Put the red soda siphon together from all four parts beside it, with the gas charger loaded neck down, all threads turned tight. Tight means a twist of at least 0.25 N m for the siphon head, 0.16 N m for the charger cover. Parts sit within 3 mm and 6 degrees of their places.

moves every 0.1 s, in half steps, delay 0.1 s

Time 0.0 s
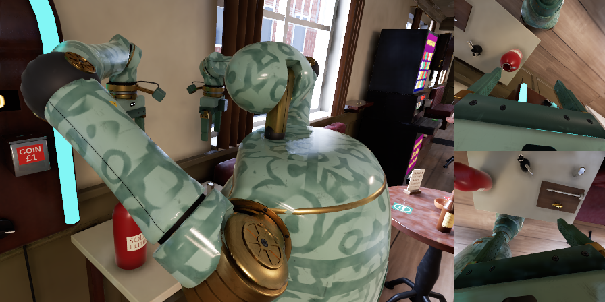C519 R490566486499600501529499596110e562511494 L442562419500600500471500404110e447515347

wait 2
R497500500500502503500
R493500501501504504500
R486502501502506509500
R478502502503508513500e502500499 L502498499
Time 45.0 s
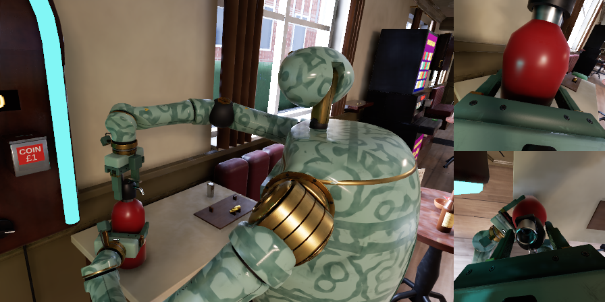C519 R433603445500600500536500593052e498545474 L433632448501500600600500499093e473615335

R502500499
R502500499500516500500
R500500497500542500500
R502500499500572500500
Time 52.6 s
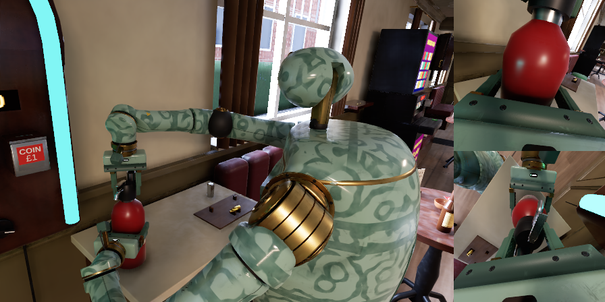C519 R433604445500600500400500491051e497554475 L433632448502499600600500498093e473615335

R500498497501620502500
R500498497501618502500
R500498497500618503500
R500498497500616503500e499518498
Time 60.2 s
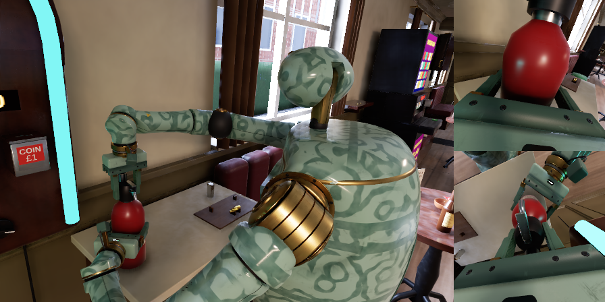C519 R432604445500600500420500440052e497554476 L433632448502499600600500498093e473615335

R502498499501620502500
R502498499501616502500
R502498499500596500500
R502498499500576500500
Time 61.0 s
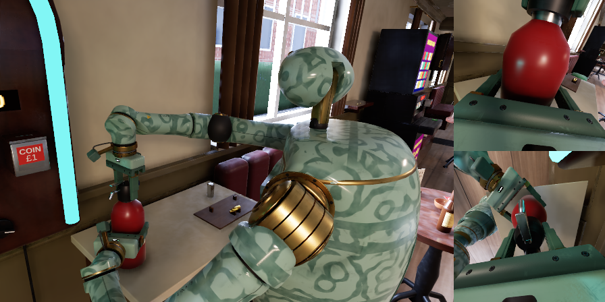C519 R433604445500600500422500563052e497557475 L433632448501499600600499499092e473615335

R502496499498526501500
R500496497
R500496497500500500500
hold
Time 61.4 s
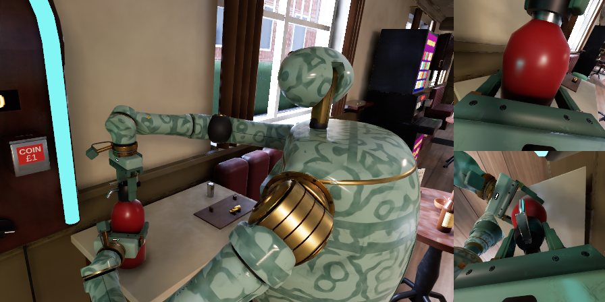C519 R433604445500600500430500572052e497558475 L433632448501500600600499499092e473615335

R500496497500502500500
R500496497500516500500
R500496497501528502500
R500496497498522501500
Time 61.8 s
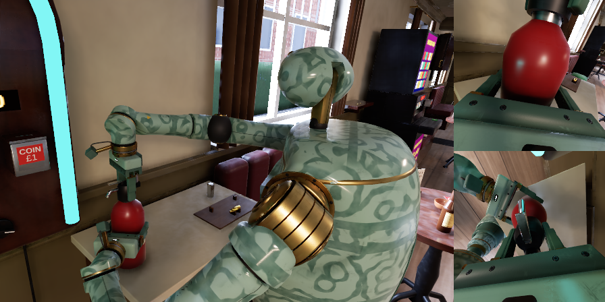C519 R433604445501600501438500579052e497558475 L433632448501499600600499499092e473615335

R500496500498510501500
hold
R500496497
R500496497501502502500
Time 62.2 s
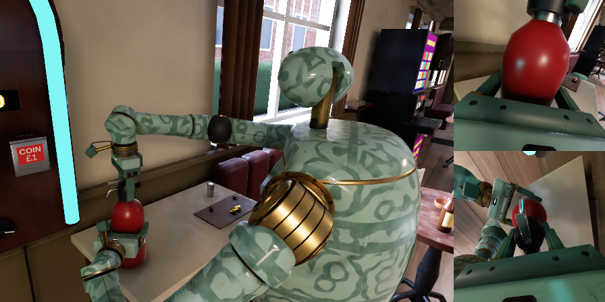C519 R433604445501600500442500582052e497558475 L433632448501500600600499499092e473615335

R500496497501516502500
R500496497498534501500
R499496498498542501500
R500496497500538503500
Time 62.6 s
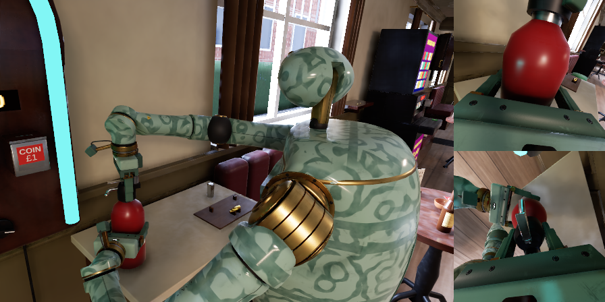C519 R433604445501600500456500590052e497559475 L433632448501500600600499499092e473615335

R500496497500524503500
hold
hold
hold
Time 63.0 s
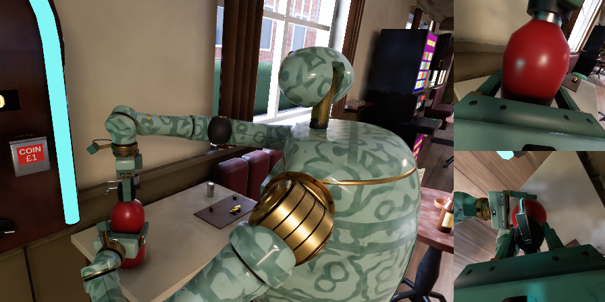C519 R433604445500600500470500595052e497559475 L433632448501500600600500499092e473615335

R499496498500498500532
hold
hold
hold
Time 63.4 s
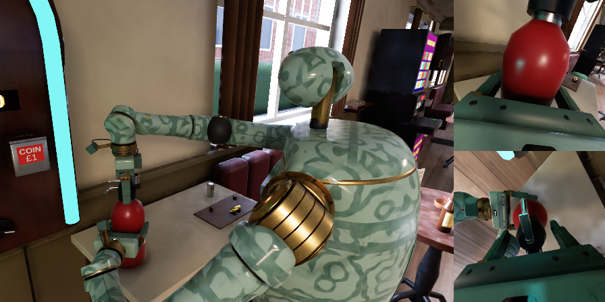C519 R433604445501600500470500595084e497559474 L433632448501500600600499499093e473615335

R500496500500498503500
R500484500500482500500e502496499
R501466502500462500500
R502438499502434499500
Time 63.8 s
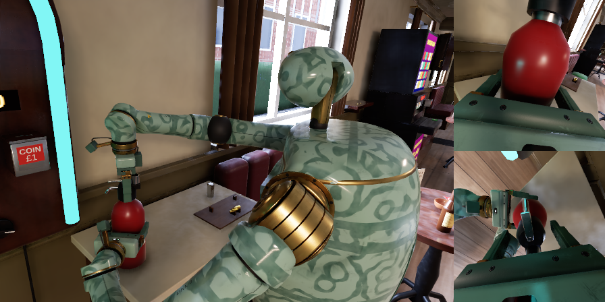C519 R432601445500600500457500590084e497557474 L433632448501500600600500499092e473615335

R503422500502412499500
R502430499500394497500
R500454500500386497500
R500476500500384497500
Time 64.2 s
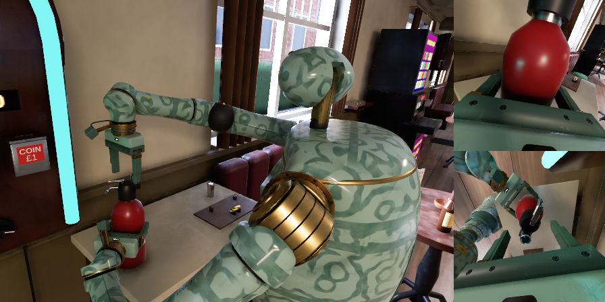C519 R433587444500600500409500541084e498546472 L433632448501500600600500499092e473615335

R501486502502382499500
R501494502502382499500
R501498502500380497500
R502502499500380497500
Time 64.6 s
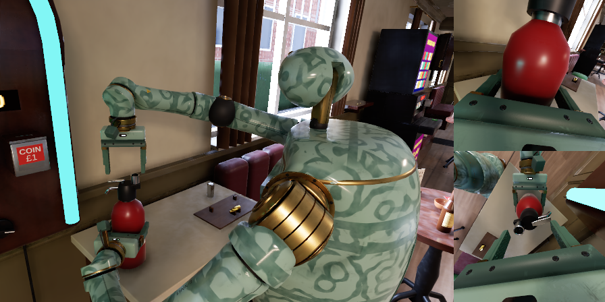C519 R433586445500600500410500457084e498543471 L433632448501500600600500499092e473615335

R500508500499382498500
R500520500499384498500e499510508
R500536500502386499500e499522511
R502562499502390499500
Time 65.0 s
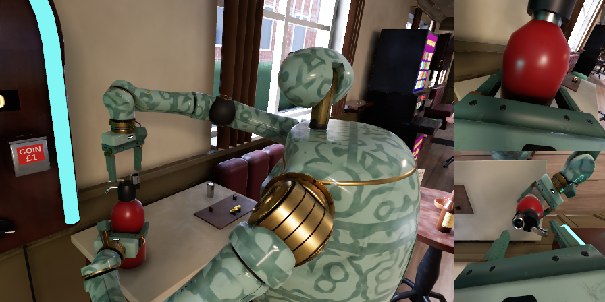C519 R433590444500600500472500404084e498544472 L433632448501500600600500499092e473615335

R501576502499400498500
R503568500499426498500
R500544500500452500460
R502522499500474500500
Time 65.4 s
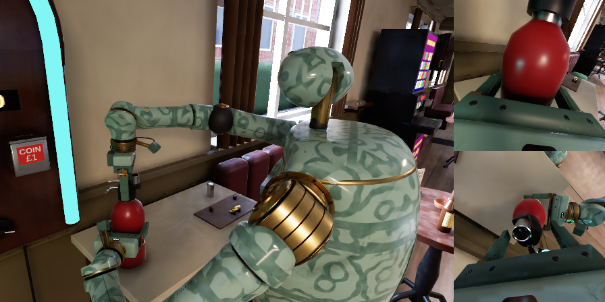C519 R433602445500600500524500403084e498550475 L433632448501500600600500499092e473615335

hold
hold
R502500496500504500500
R500500497500520500500
